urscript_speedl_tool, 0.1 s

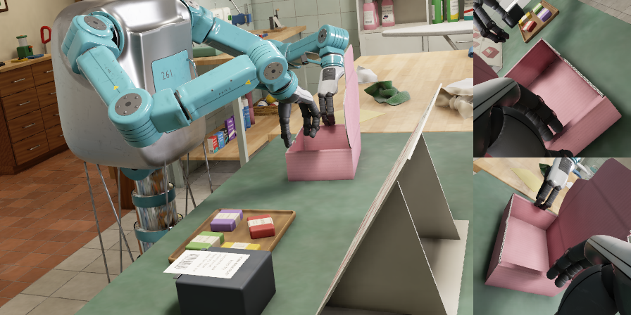R 92 368 1322, -3 100 9, 68 -5 73, 57, tips 15 11 124, 21 83 125, 4 83 125. L 200 415 1617, 3 100 8, 26 -8 96, 22, tips 15 -26 124, 21 -64 124, 4 -64 123. Base. Camera 501, -4 29 96, 99 13 0

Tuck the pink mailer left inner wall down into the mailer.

speedl(in_tool([0.000, 0.039, 0.008, 0.13, -0.04, -0.34]), a=5) # right
rq_move(120) # right
set_thumb([-0.004, 0.046, 0.001]) # right
set_index([0.010, -0.061, 0.000]) # right
set_middle([0.000, -0.058, 0.000]) # right
speedl(in_tool([0.000, 0.000, 0.000, 0.00, 0.00, 0.00]), a=5) # left
rq_move(173) # left
set_thumb([0.000, 0.000, 0.000]) # left
set_index([0.000, -0.013, 0.001]) # left
set_middle([-0.003, -0.025, 0.010]) # left
set_base([0.000, 0.000, 0.00])
